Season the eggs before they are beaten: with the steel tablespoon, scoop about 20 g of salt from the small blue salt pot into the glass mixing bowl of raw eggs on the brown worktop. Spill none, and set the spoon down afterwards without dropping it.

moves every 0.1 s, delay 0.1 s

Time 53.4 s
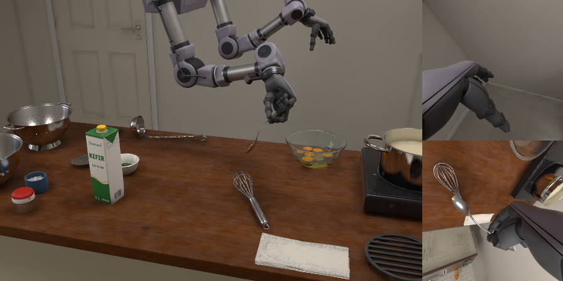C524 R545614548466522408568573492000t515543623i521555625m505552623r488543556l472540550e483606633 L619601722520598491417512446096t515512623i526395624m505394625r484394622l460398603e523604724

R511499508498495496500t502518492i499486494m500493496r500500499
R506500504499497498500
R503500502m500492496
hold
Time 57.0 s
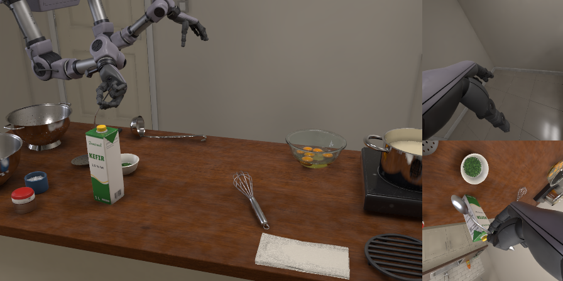C524 R417613575476521405574568497000t515542623i521555625m505553624r488543555l472540550e349606661 L483601746520598491417512445096t515512623i526395624m505394625r484394622l460398603e388604747

hold
hold
Rt501518492i499485493m500492495
hold
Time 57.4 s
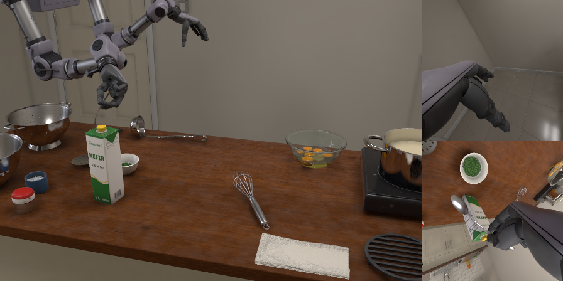C524 R417613575476521405574567497000t515542623i521555625m505553624r488543555l472540550e349606661 L483601746520598491417512445096t515512623i526395624m505394625r484394622l460398603e388604746

hold
R495502498500499500500
R489504496500497500500
R479506493500493500500
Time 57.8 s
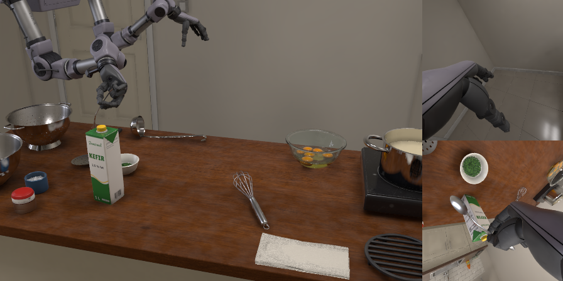C524 R417614575477521405574567497000t515542623i521554625m505553623r488543555l472540550e348606660 L483601746520598491417512445096t515512623i526395624m505394625r484394622l460398603e388604747

R471509490500491500500
R462512486500488500500
R456514484500486500500
R453515483500485500500t502522490i499484493m500491495
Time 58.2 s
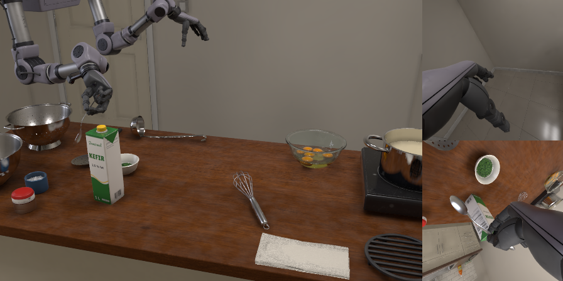C524 R405618570490521403574567507000t515542623i521554625m505553623r488543555l472540550e330609655 L483601746520598491417512445096t515512623i526395624m505394625r484394622l460398603e388604747

R454515483500485500500t502518492i499486494m500492496
R460512485500487500500t502520491i499485493
R468510488500490500500t503523489i499483492m500490494
R479507492500493500500t503526487i499482491m500488493
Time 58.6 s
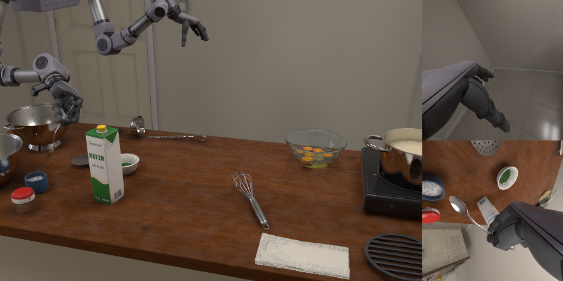C524 R387624563511521403570567522000t515542623i521554625m505553623r488543555l472540550e295601639 L483601746520598491417512445096t515512623i526395624m505394625r484394622l460398603e388604747

R487504495500496500500t503525488i499483492m500489494
R495502498t503526487i499482491m500488493
Rt502519492i499485494m500492496
R500500500t502518492i499486494
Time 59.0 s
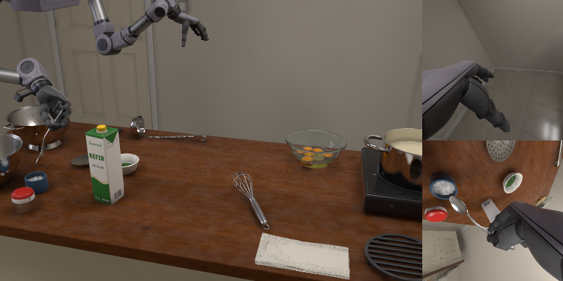C524 R381626561518521404569567527000t515542623i521554625m505552623r488543555l472540550e285593632 L483601746520598491417512445096t515512623i526395624m505394625r484394622l460398603e388604747

hold
hold
hold
R500505500
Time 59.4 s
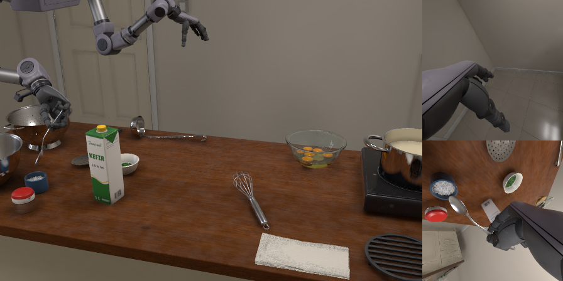C524 R381626561517521404569567527000t515542623i521554625m505553623r488543555l472540550e285593632 L483601746520598491417512445096t515512623i526395624m505394625r484394622l460398603e388604747

R499510499500500499500
R498516499500501497500
R498520498499502497500
R499522499499502497500
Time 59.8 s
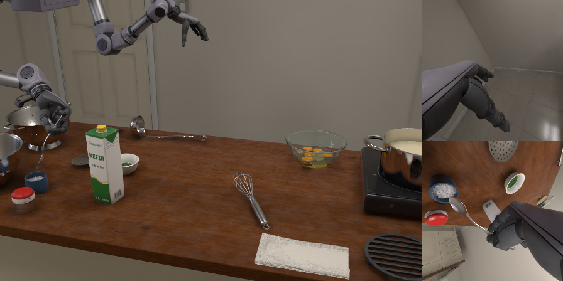C524 R380631560517520404571565526000t515542623i521554625m505553623r488543555l472540550e285594634 L483601746520598491417512445096t515512623i526395624m505394625r484394622l460398603e388604746

R499522499
R498523499500500499500
R499523500500500500500
R501522500500500503500
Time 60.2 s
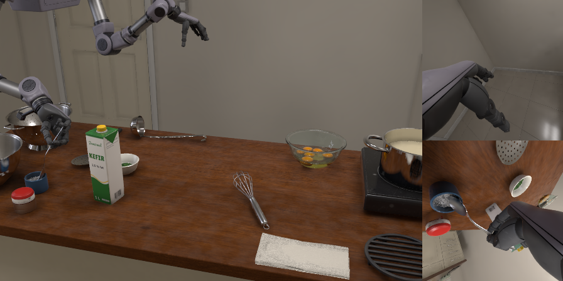C524 R380641560516519403573564525000t515541623i521554625m505553623r488543555l472540550e288598639 L483601746520598491417512445096t515512623i526395624m505394625r484394622l460398603e388604746

R503520501499500507500
R503514501499500507500
R502510501500500506500
R502506501500500505500t503519492i499488494
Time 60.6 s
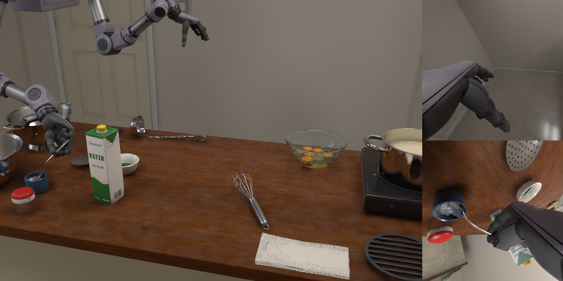C524 R381648560514519403567570524000t514541623i521552624m505553624r488543555l472540550e294602643 L483601746520598491417512445096t515512623i526395624m505394625r484394622l460398603e388604746

R503505501499500505500
R504505501499500508500
R504506501499500510500
R505506501499500510500
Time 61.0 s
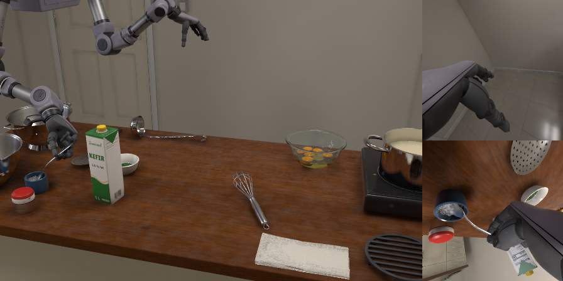C524 R382650560512519403559577523000t514541623i521552624m505553623r488543555l472540550e299604645 L483601746520598491417512445096t515512623i526395624m505394625r484394622l460398603e388604747

R505506501498500511500
R506505501498501511500
R506505502499501511500
R506504502499500511500
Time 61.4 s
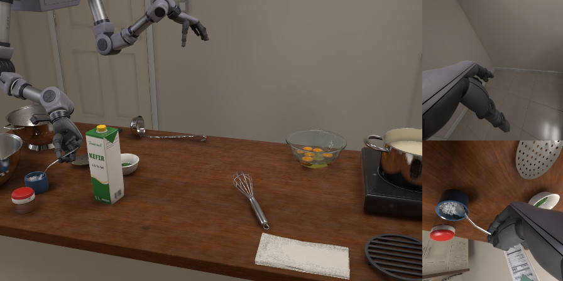C524 R385653561509518402546586520000t514541623i521553624m505553623r488543555l472540550e307607647 L483601746520598491417512445096t515512623i526395624m505394625r484394622l460398603e388604746

R507503501498500511500
R507503501498500511500
R506503501498500511500
R506504501498500511500
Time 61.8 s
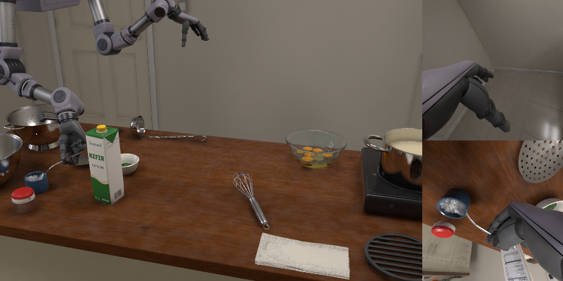C524 R387655561506516402531593518000t515541623i521553624m505552623r488543555l472540550e316608649 L483601746520598491417512445096t515512623i526395624m505394625r484394622l460398603e388604746

R506503501498500510500
R507503501499500510500
R507503501499501511500
R507503501498500511500t504523490i499485493m500491495
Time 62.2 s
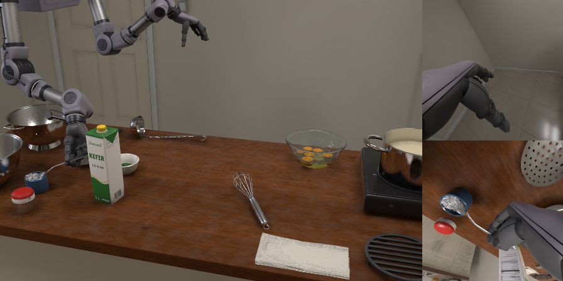C524 R390656562504515401515598515000t515541623i521553624m505552623r488543555l472540550e324609651 L483601746520598491417512445096t515512623i526395624m505394625r484394622l460398603e388604746

R506503501498500511500t504526488i499484492m500489494
R505502501498500511500t504529485i499482491m500488493
R506501501498500511500t504526488i499483492m500490494
R505501501499500511500t502519492i499486494m500493496
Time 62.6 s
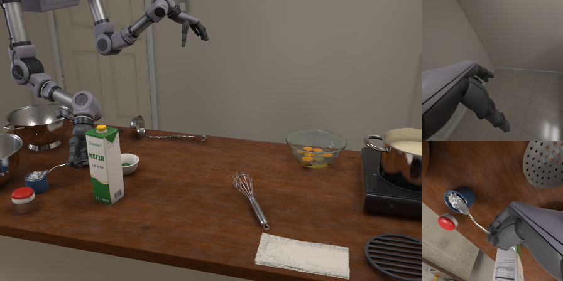C524 R392657562502512401501599512000t515541623i521554624m505552623r488543555l472540550e332608651 L483601746520598491417512445096t515512623i526395624m505394625r484394622l460398603e388604746

R504500501499500511500
R504499501498500511500t503522490i499484493m500492496
R504499501498500511500t503526487i499482491m500490494
R504498500498500511500t504529485i498481490m500489493
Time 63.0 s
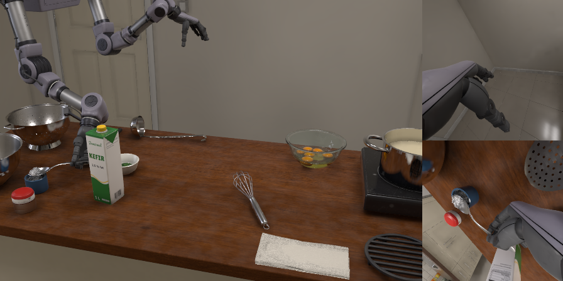C524 R394657563500509400482598509000t515541623i521554625m505552623r488543555l472540550e339607652 L483601746520598491417512445096t515512623i526395624m505394625r484394622l460398603e388604746

R503498500498501510500
R503497501498501510500
R504496501499500511500
R504496500499500511500
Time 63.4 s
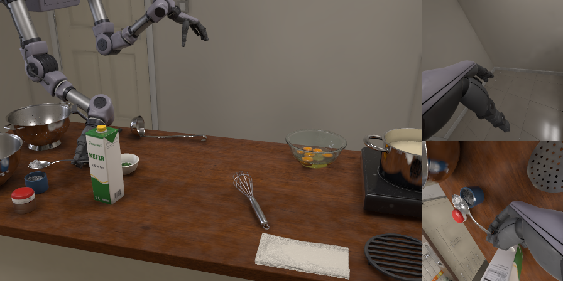C524 R395656563498506400467594506000t515542623i521554625m505551623r488543555l472540550e346605651 L483601746520598491417512445096t515512623i526395624m505394625r484394622l460398603e388604746

R503495500498500511500
R502495500498500509500
R502497501499500506500
R501498500500500503500
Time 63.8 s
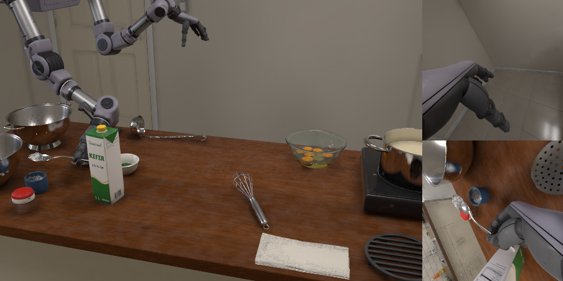C524 R397654563498504400455589504000t515542623i521554625m505551623r488543555l472540550e352603650 L483601746520598491417512445096t515512623i526395624m505394625r484394622l460398603e388604746

R500499500500500501500
hold
hold
hold
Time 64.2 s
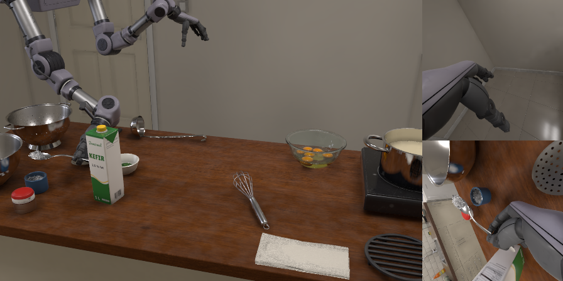C524 R397654563498503400452588504000t515542623i521554625m505551623r488543555l472540550e353603650 L483601746520598491417512445096t515512623i526395624m505394625r484394622l460398603e388604746

hold
hold
hold
hold
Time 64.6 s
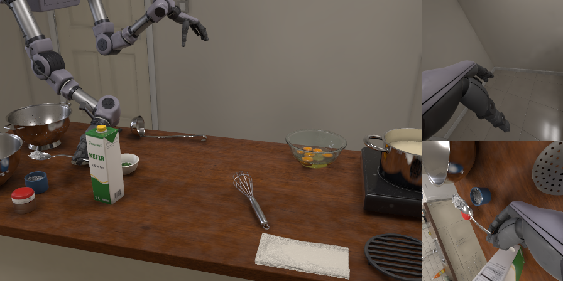C524 R397654563498503400453588504000t515542623i521554625m505551623r488543555l472540550e353603650 L483601746520598491417512445096t515512623i526395624m505394625r484394622l460398603e388604747

hold
hold
R499497500t503528485m500490494
R498493501
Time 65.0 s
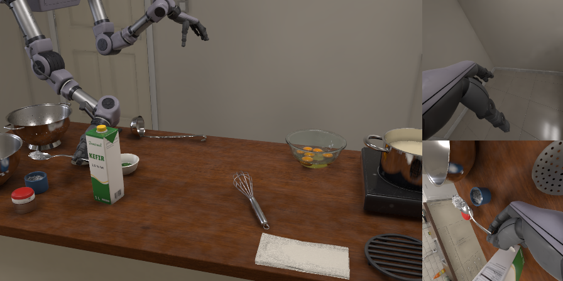C524 R397653563498503400453588504000t515542623i521554625m505551623r488543555l472540550e353603650 L483601746520598491417512445096t515512623i526395624m505394625r484394622l460398603e388604747

R495487502
R491481503
R488475503
R485469504
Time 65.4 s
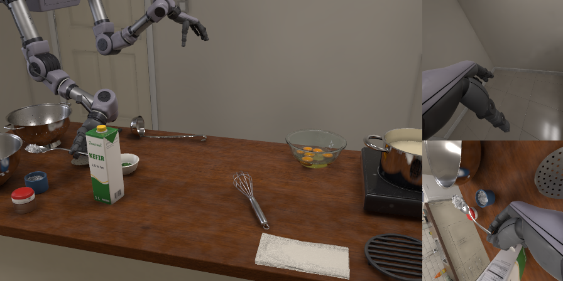C524 R394647564498504400453588504000t515542623i521554625m505552623r488543555l472540550e348605652 L483601746520598491417512445096t515512623i526395624m505394625r484394622l460398603e388604747

R484463505
R485460505
R489458504
R493456502
